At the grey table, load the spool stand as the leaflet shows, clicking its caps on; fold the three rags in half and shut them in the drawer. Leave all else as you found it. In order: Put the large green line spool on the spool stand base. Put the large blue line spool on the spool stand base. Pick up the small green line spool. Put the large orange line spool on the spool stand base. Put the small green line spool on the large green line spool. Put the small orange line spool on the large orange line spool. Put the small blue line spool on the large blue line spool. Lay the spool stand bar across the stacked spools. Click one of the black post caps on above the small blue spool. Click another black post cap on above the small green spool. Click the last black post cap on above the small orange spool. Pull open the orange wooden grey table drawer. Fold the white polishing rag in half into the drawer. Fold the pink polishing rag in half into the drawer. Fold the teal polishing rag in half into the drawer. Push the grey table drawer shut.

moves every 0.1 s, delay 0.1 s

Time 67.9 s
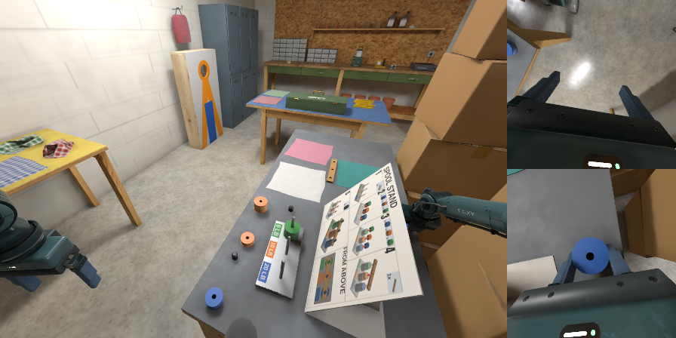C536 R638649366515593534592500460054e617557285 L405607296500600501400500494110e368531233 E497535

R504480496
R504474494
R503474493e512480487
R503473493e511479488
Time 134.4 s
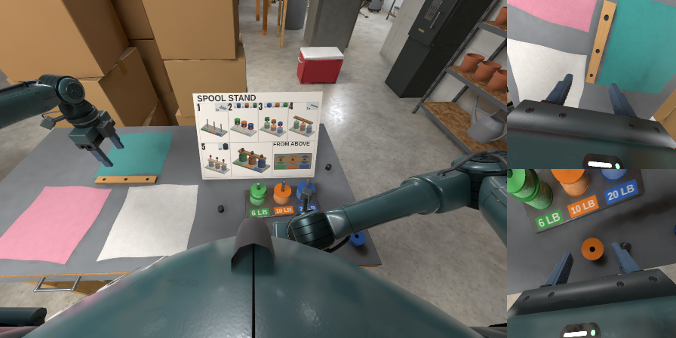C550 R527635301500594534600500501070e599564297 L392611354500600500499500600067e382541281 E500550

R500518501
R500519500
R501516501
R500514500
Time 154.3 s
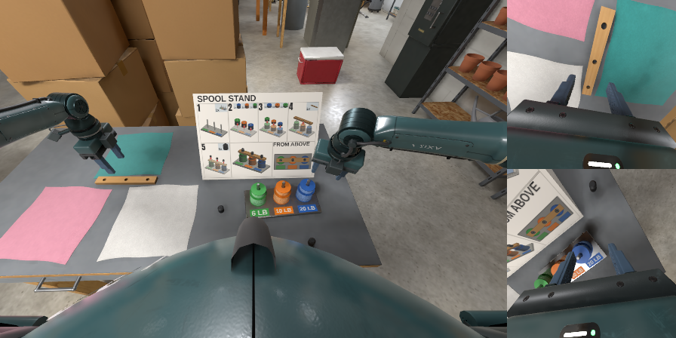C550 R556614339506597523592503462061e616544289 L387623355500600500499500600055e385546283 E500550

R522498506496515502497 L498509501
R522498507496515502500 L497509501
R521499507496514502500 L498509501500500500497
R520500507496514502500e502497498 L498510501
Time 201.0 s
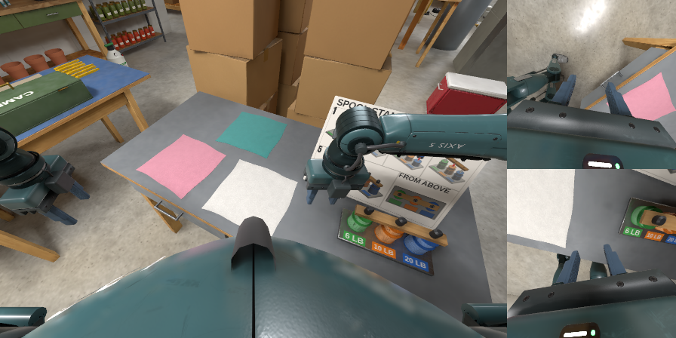C550 R543604310500600501600500500045e615539290 L398604304500600500490500599056e367537236 E500550

R500529500e500526500 L500529500e500523501
R500526500e500524500 L500526500e500522501
R500522500e500521500 L500522500e500521500
R500519500e500520500 L500519500e500521500
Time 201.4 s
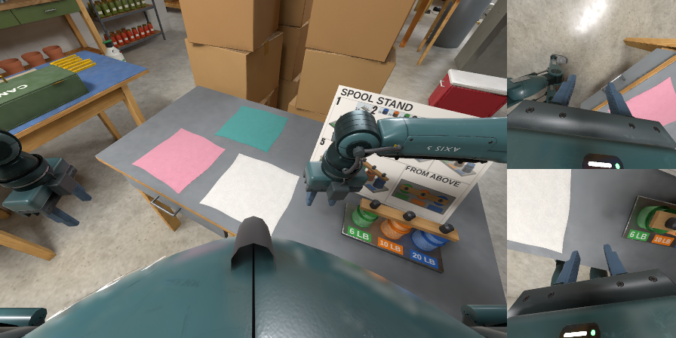C550 R543606310500600500600500500045e615540290 L398606304500600500490500599056e367537237 E500550

R500520500e500521500 L500520500e500521500
R500521500e500521500 L500520500e500521500
R500521500e500521500 L500521500e500521500
R500520500e500520500 L500520500e500521500
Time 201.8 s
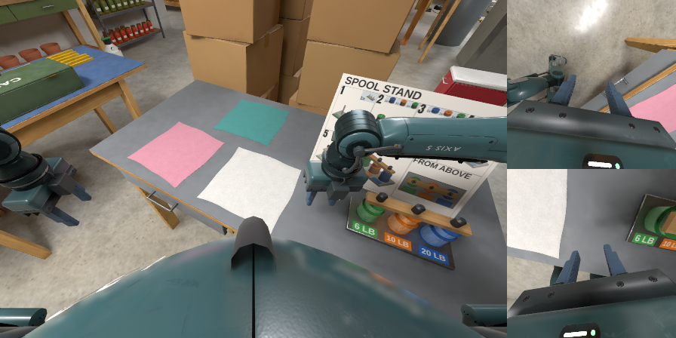C550 R543606310500600500600500500045e615540290 L398606304500600500490500599056e367537237 E500550

R500516500e500519500 L500517500e500521499
R500509500e500513500 L500509500e500516499
hold
hold
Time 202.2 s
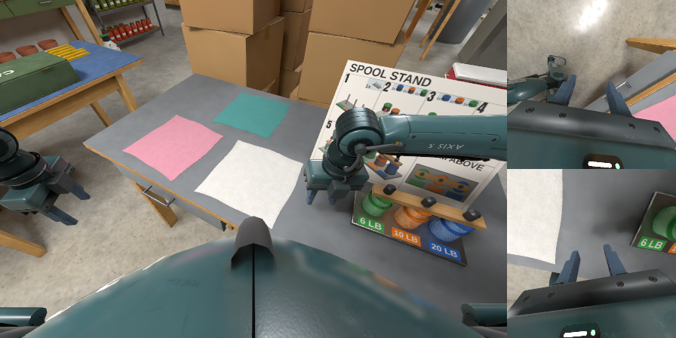C550 R543604310500600500600500500045e615539290 L398604304500600500490500599056e367537236 E500550

hold
hold
hold
E510498
E533492
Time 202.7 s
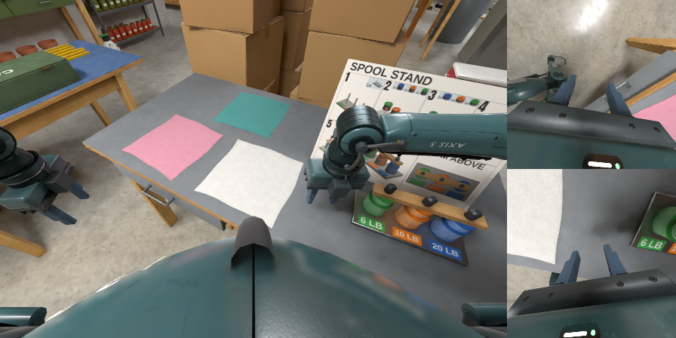C550 R543604310500600500600500500045e615539290 L398604304500600500490500599056e367537236 E500550

E559485
E573482
E563484
hold
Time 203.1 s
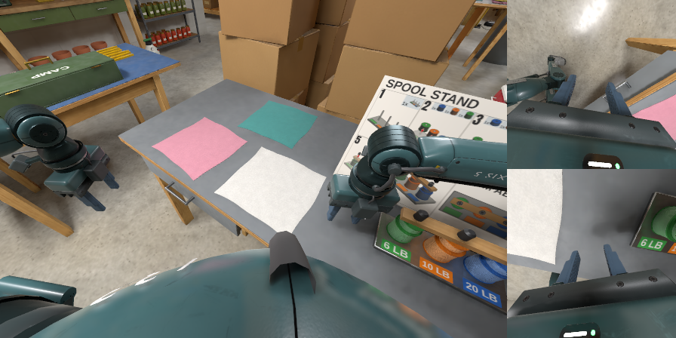C547 R560605298500600500598500478045e625540263 L417605325500600500512500599056e372538265 E513547

hold
hold
hold
hold
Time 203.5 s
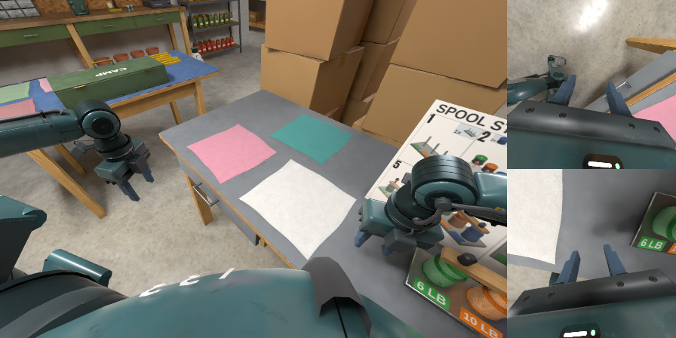C546 R566606292500600500595500469045e628541251 L426606332500600500521500598056e376539277 E518546

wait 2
L502504501503501498500
L504507502506503497500
L504510502507504496500
L505510503508505495497
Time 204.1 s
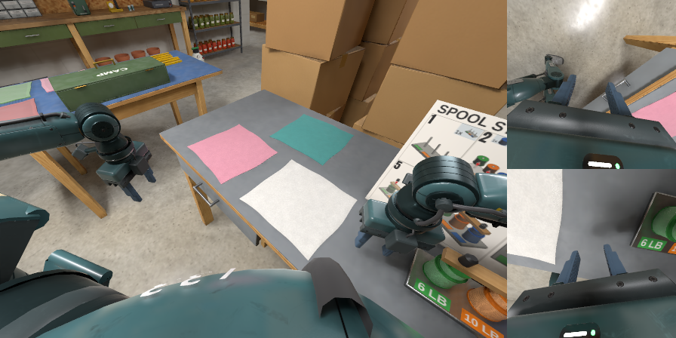C546 R566606292500600500595500469045e628541251 L427607332503600505524494597056e375539275 E518546

L506511503509505495500
L506511503509505495500
L506512504510505494500
L507512504510505494500
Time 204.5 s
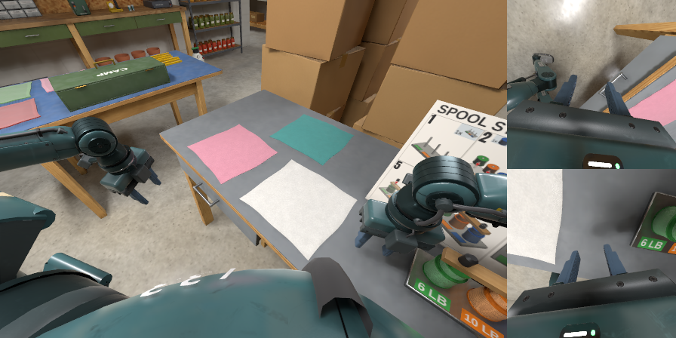C546 R566606292500600500595500469045e628541251 L429611334509598516529482594053e374538272 E518546

L508513505511505494500
L508513506511506493500
L508514506511506493500
L508514506512506493497
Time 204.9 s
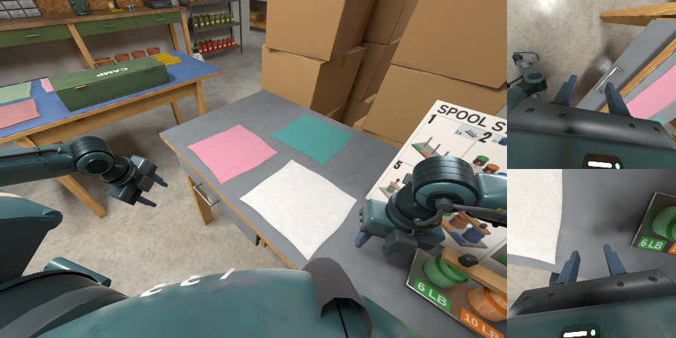C546 R566606292500600500595500469045e628541251 L433617335520594529534466588053e373538269 E518546

L509514506512506493500
L509514507512506493500
L509514508512506494500
L509514508512506494500
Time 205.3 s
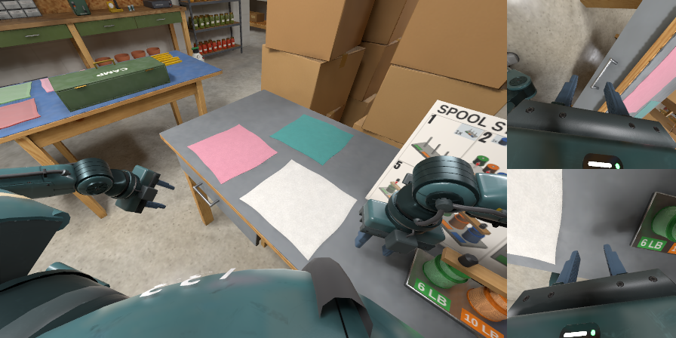C546 R566606292500600500595500469045e628541251 L437623338533584543537446576050e374538269 E518546

L509513508512506493500
L509512508511506493500
L506508505507504496500
hold
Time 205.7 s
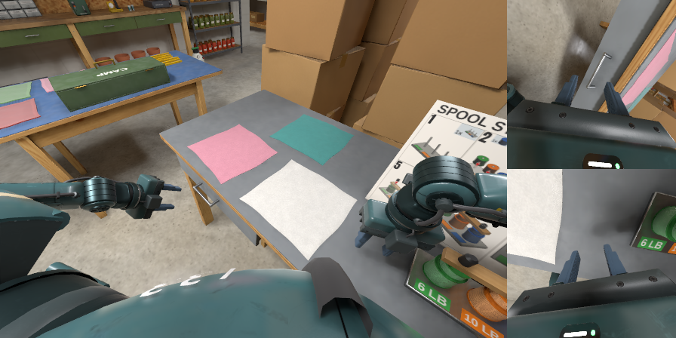C546 R566606292500600500595500469045e628541251 L440628341544574552538433564050e374540272 E518546

hold
Le500497503
hold
hold
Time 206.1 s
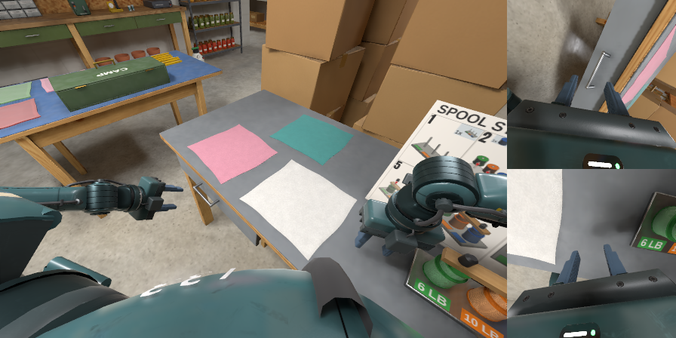C546 R566606292500600500595500469045e628541251 L440629341545572553538431562050e375540273 E518546

hold
hold
L500499501
hold
hold
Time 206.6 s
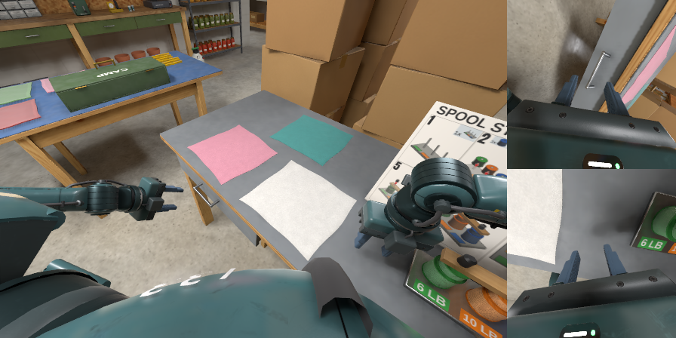C546 R566606292500600500595500469045e628541251 L441630341545572553538431562050e375540273 E518546

hold
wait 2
L500500500501500500500
hold
hold
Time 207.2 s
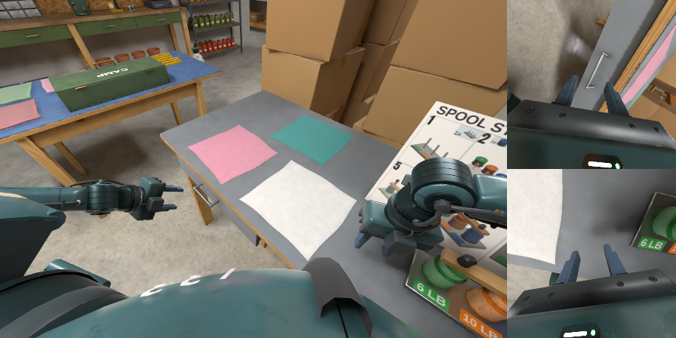C546 R566606292500600500595500469045e628541251 L440630342545572553538431561050e375540273 E518546

hold
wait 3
L501499501
hold
hold
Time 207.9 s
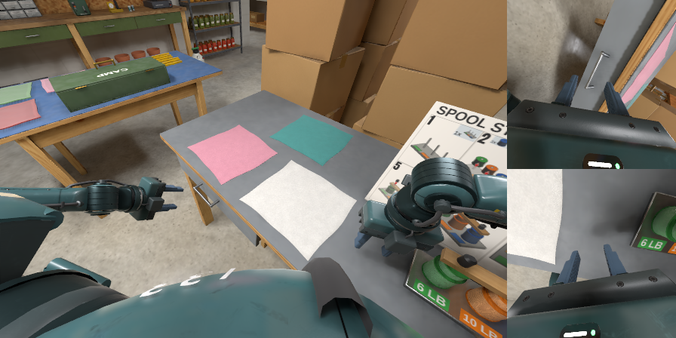C546 R566606292500600500595500469045e628541251 L441629342545572553538431561050e375540273 E518546

L500500500500500499500
L501501501502501498497
L503505504505502497500e501503506
L507508506507504496500e504505513
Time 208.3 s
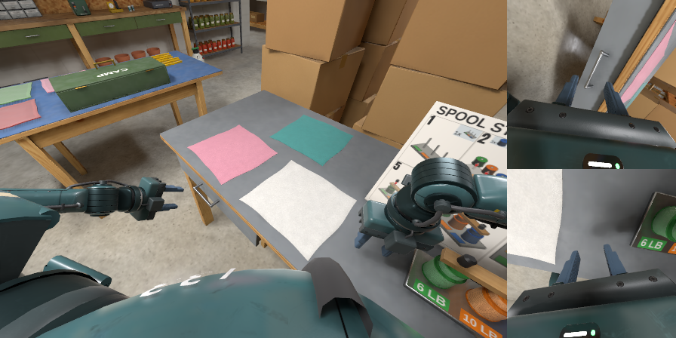C546 R566606292500600500595500469045e628541251 L441630342547570554538429560047e375541273 E518546

L510511506508505495500e506506518
L512511507510506493500e508508520
L514511507511507492500e510510522
L517512507512509491500
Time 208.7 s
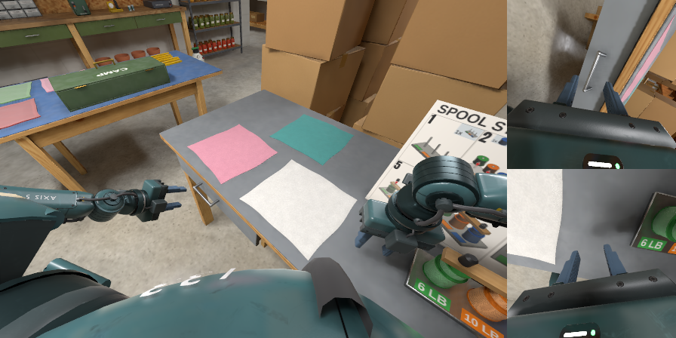C546 R566605292500600501595500469045e628541251 L443633345551563559537422551047e377542280 E518546

L518511506512509491497e512516521
L515511505510507492500e508522510
L509510505508505494500e503526497
L508510505508505495500e498544473
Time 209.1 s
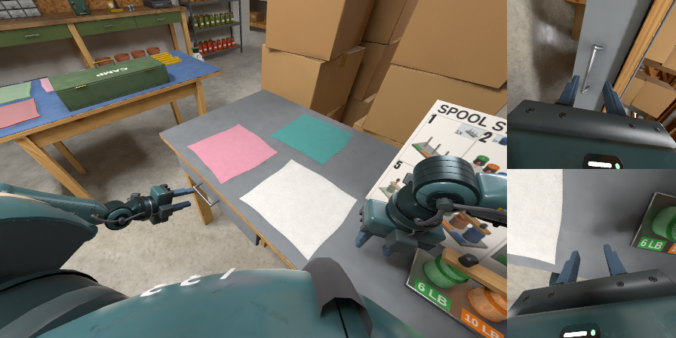C546 R566606292500600500595500469045e628541251 L448637347562549561533413537044e380548286 E518546

L506510505507504496500
L501508504
hold
hold
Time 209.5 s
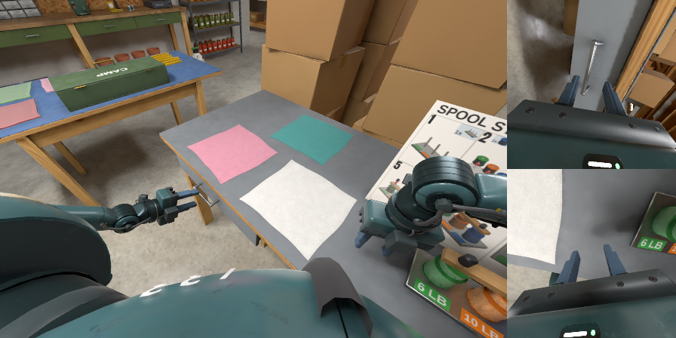C546 R566606292500600500595500469045e628541251 L451640349567543561531410529044e380559281 E518546

hold
hold
hold
L504502503500500500497
L508505505500500500495
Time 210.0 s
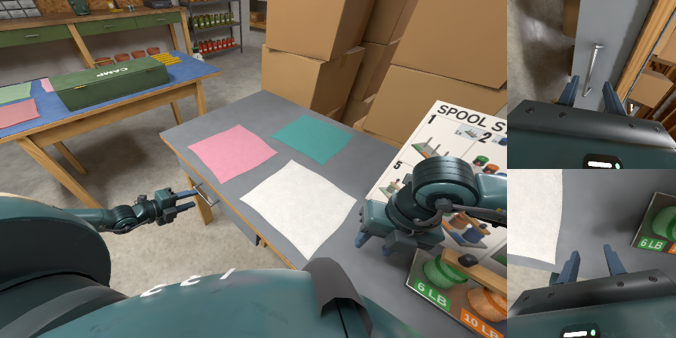C546 R566606292500600500595500469045e628541251 L450641349567542561531409529043e380561279 E518546

L510507507
L511508509500500500497
L512508510
L513509509500500500497
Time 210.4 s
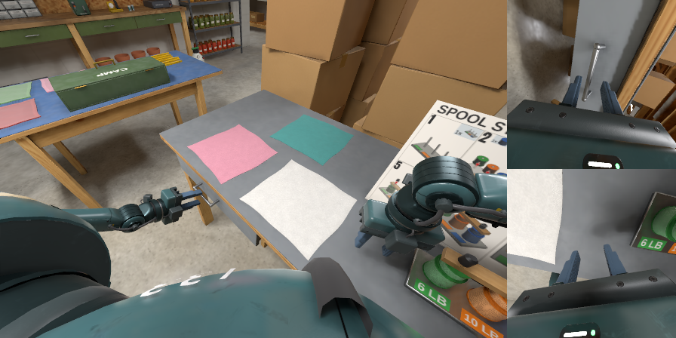C546 R566606292500600500595500469045e628541251 L454643352567542561531409529036e382565280 E518546

L512509509
L512508509
L510507508
L508506507
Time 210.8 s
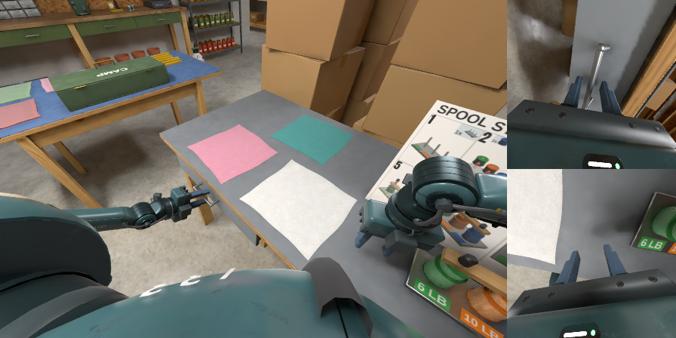C546 R566606292500600500595500469045e628541251 L459647356567542561531409529033e386571282 E518546

L506504504
L505504504500500501467
hold
hold
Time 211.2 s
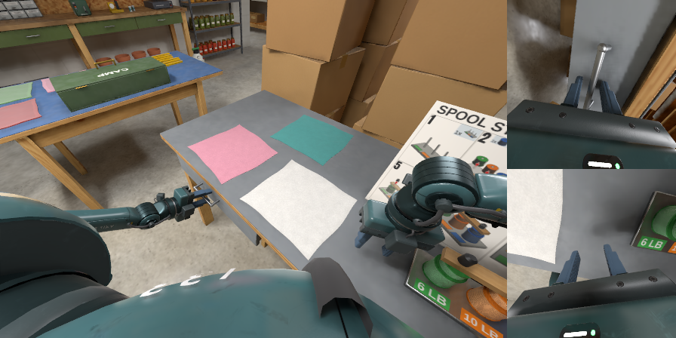C546 R566606292500600501595500469045e628541251 L460647357567540563530409527024e387574283 E518546

hold
hold
hold
hold
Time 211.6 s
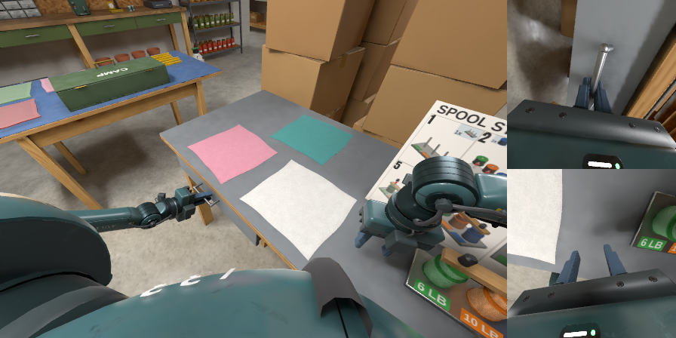C546 R566606292500600501595500469045e628541251 L461648357566542562531409528010e387574283 E518546

hold
L501500501
L499500499
L497500497
L494500494
L490500491
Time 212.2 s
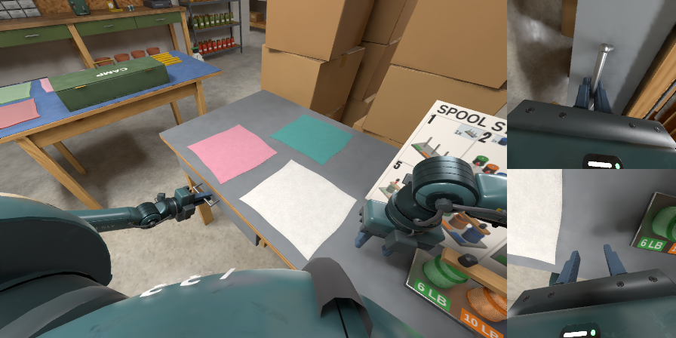C546 R566606292500600500595500469045e628541250 L460648357566542562531409528010e387573282 E518546

L486500487
L484500485
L483500484
L481500483
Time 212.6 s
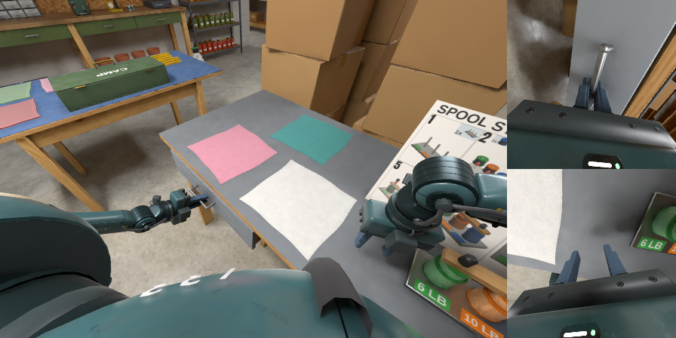C546 R566606292500600500595500469045e628541250 L457648353566542562531409528010e385571281 E518546

L479500481
L478500480
L478501481
L478501481
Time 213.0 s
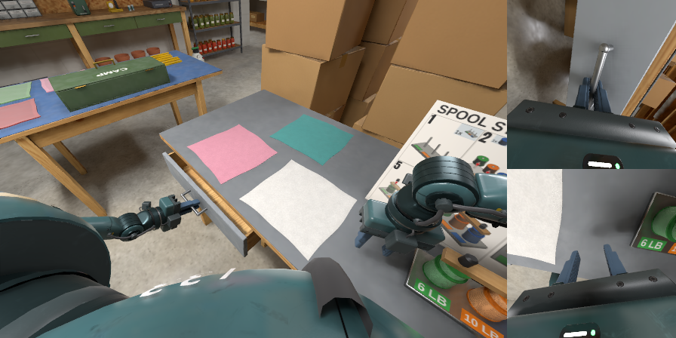C546 R566606292500600500595500469045e628541250 L450648347566542562531409528010e382566278 E518546

L478501481
L477501481
L477501481
L477501481
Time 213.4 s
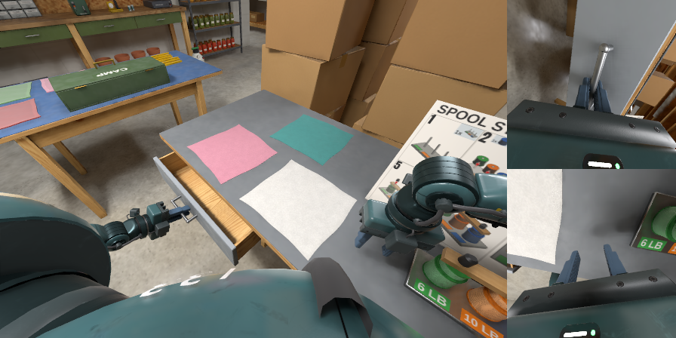C546 R566606292500600500595500469045e628541251 L443648340567541562531409528010e379561277 E518546

L477501481
L477501481
L477501481
L477501482
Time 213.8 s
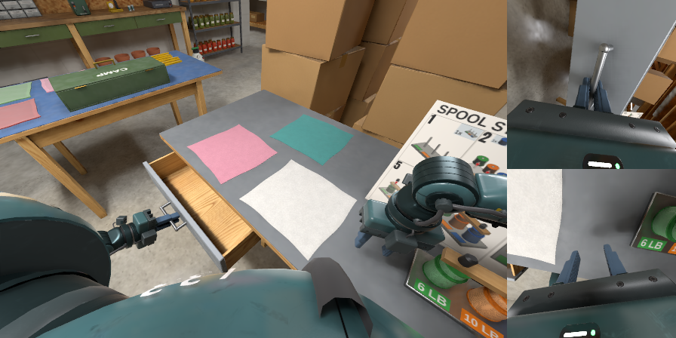C546 R566606292500600500595500469045e628541251 L436648333567541562530409528010e378557276 E518546

L476501482
L477501482
L478501484
L480501485
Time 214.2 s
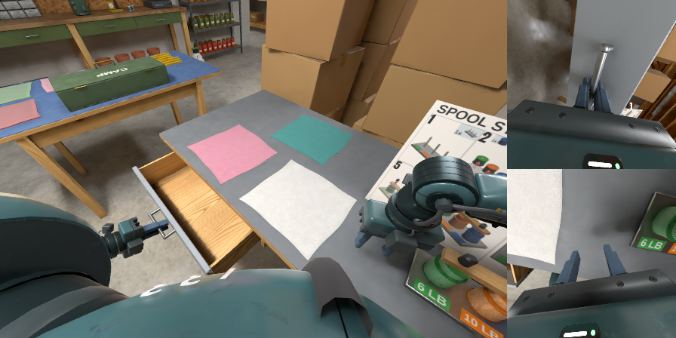C546 R566606292500600500595500469045e628541251 L429648327567541562530409528010e377554275 E518546

L480501486
L482501488
L483501489
L485502491
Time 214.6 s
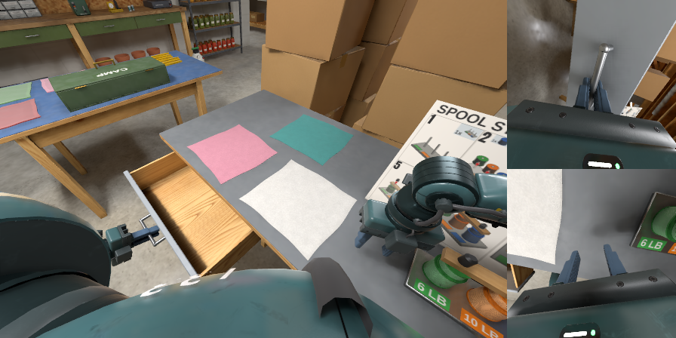C546 R566606292500600500595500469045e628541251 L423648321567541562530409528010e376552275 E518546

L486502492
hold
hold
hold
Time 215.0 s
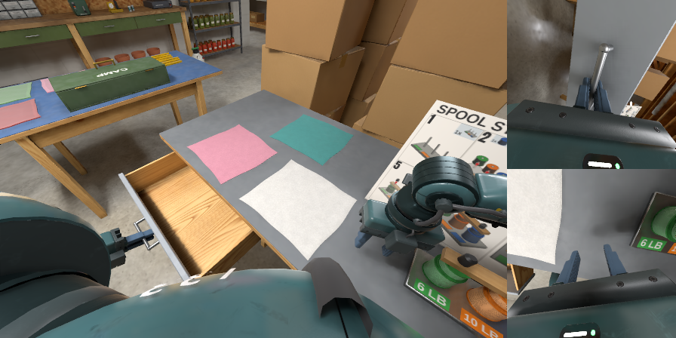C546 R566606292500600500595500469045e628541251 L420648319567541562530409528010e376551275 E518546

L492502498
L491502497
L490502496
L490502496
L491502497
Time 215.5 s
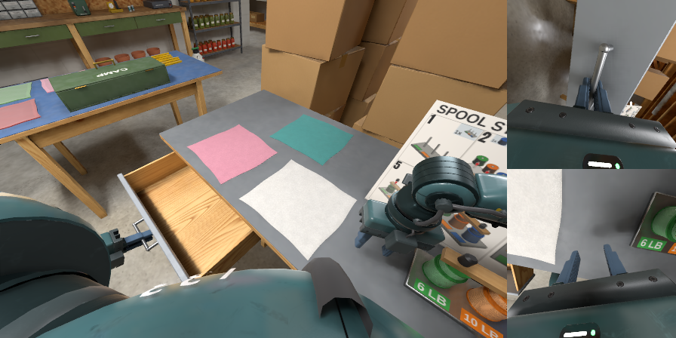C546 R566606292500600500595500469045e628541251 L420648318567541562530409528010e376551275 E518546

L491502497
hold
hold
hold
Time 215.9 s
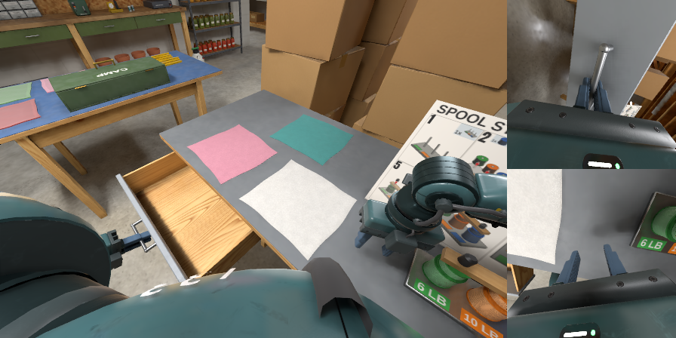C546 R566606292500600500595500469045e628541251 L419648317567541562530409528010e376551274 E518546

L490502496
L487502492
L484502490
L484502489
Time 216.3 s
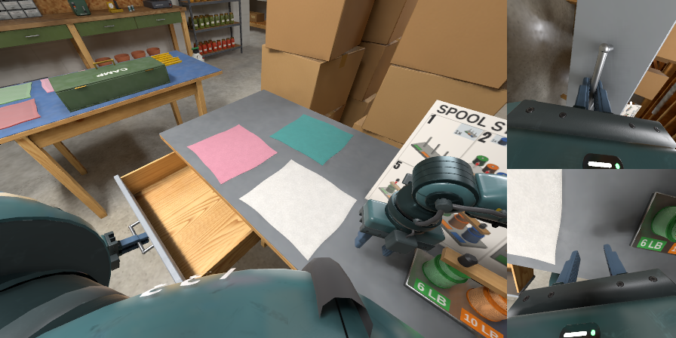C546 R566606292500600500595500469045e628541251 L417648316567541562530409528010e376551274 E518546

L483502489
L483502489
L483502489
L484502490
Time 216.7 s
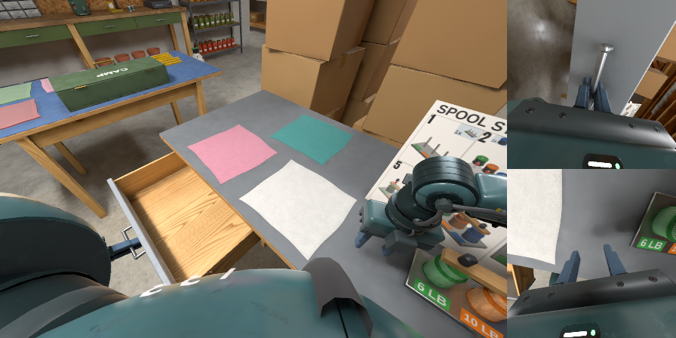C546 R566606292500600500595500469045e628541251 L413648312567541562530409528010e376550274 E518546

L485502491
L486502492
hold
hold
